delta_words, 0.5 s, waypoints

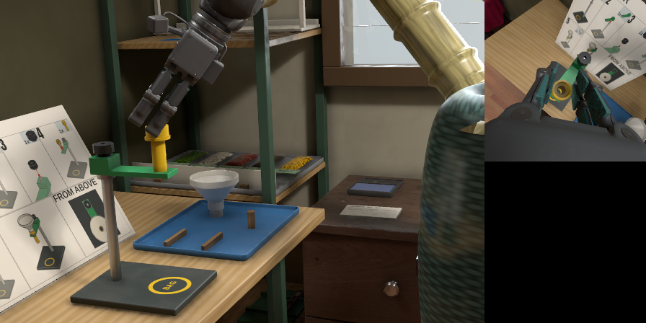R -152 193 1120, -62 78 -3, -3 1 100, 35. Camera 487, -1 24 97, 100 5 0

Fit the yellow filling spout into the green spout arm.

R down 13 close 10
